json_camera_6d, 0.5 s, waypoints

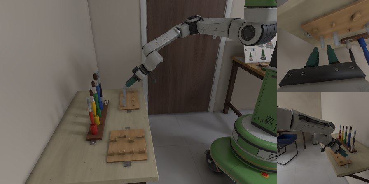R -60 -52 1097, -70 59 41, -14 45 -88, 30. Camera 526, -4 -89 -46
{"arm": {"position": [-0.060, -0.052, 1.097], "rotation": [0.704, 0.670, 0.235, -0.139, 0.454, -0.880], "gripper": 0.030}}

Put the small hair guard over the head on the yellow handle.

{"arm": {"position": [-0.084, -0.032, 1.112], "rotation": [0.704, 0.673, 0.229, -0.148, 0.453, -0.879], "gripper": 0.030}}
